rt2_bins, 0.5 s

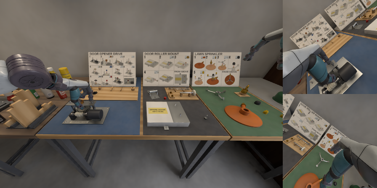R 683 -629 305, 0 0 -100, 100 0 0, 119, tips 21 -14 152, 30 130 154, 6 130 155. L 684 261 104, 4 -1 -100, -95 31 -4, 27, tips 21 -24 153, 22 -89 154, 9 -54 93. Base. Head -5 34. Camera 264 -7 430, 82 -7 -57, -8 -100 0

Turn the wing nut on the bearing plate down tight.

0 128 128 128 128 128 128 0 128 128 128 128 128 128 128 128 128 113 110 128 128 128 128 191 128 128 128 128 127 128 128 128 128 128 128 128 128 128
